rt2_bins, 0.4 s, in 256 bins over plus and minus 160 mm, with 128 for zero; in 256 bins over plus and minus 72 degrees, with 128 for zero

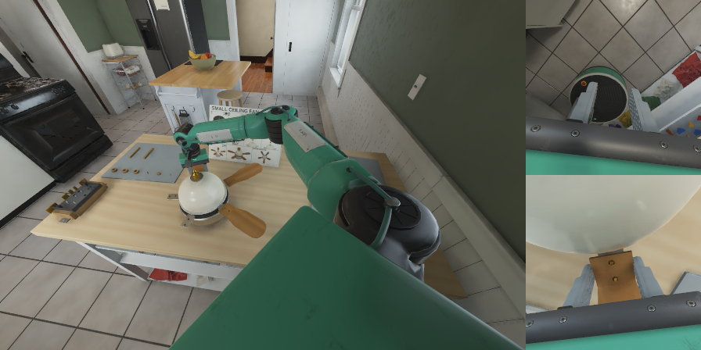R 713 -282 104, 0 0 -100, 45 89 0, 51. L 244 557 298, 0 0 -100, 94 -35 0, 42. Base. Head -47 45. Camera 105 -57 676, 48 -52 -71, -73 -68 0

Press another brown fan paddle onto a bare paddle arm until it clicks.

0 129 128 133 128 128 128 160 129 128 128 128 128 128 158 128 128 128 128 128
